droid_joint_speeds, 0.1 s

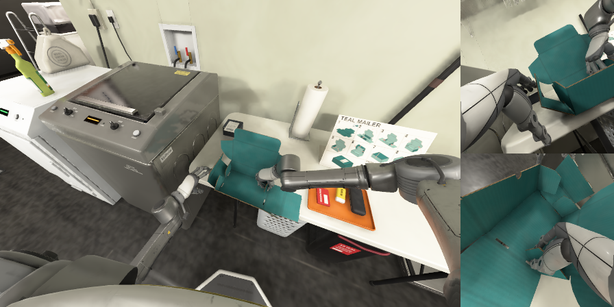R joints 67 41 -101 99 53 -34 11, 594 -89 766, 10 -25 -96, 24 95 -22, 0, tips 17 41 134, 23 56 131, 4 52 125, -11 105 133. L joints -12 18 -12 94 -45 17 66, 544 225 801, 67 -38 -64, -63 16 -76, 104, tips 9 10 133, 24 -114 134, 7 -113 135, -11 -113 132. Torso joints 767. Base. Head 11 46. Camera 132 16 1467, 68 13 -72, 19 -98 0

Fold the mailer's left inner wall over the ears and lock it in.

[0.00, 0.00, 0.00, 0.00, 0.00, 0.00, 0.00, 1.00, 0.000, 0.000, 0.000, 0.000, 0.000, 0.000, 0.000, 0.000, 0.000, 0.000, 0.000, 0.000, 0.00, 0.10, -0.19, 0.19, -0.11, -0.29, 0.10, 0.00, 0.000, 0.000, 0.000, 0.000, 0.000, 0.000, 0.000, 0.000, 0.000, 0.000, 0.000, 0.000, 0.000, 0.000, 0.000, 0.00, 0.00, 0.00]
